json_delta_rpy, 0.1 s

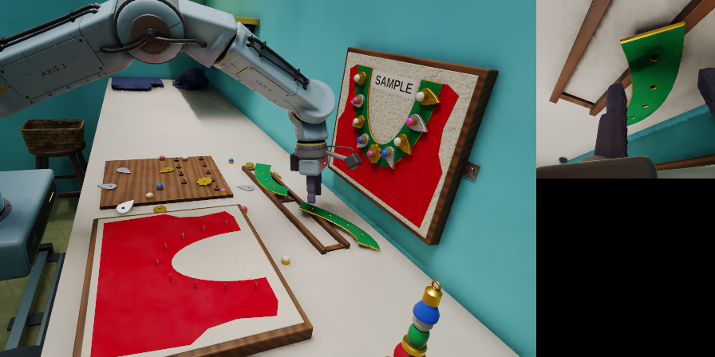R 720 -127 55, 6 -21 -98, 66 74 -12, 51. Base. Camera 371 -696 385, 36 84 -41, 93 -36 8

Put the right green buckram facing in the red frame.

{"arm": {"position": {"x": -0.6, "y": 1.2, "z": -4.5}, "rotation": {"roll": -0.2, "pitch": 0.3, "yaw": -0.2}}}
